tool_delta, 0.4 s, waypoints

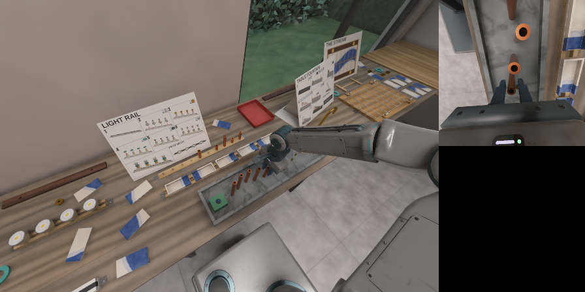R 212 627 319, 0 100 -1, -50 1 87, 26. Base. Head 60 54. Camera 717, 0 81 58, 100 0 0

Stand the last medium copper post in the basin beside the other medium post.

R502506462500500500505 B500500500
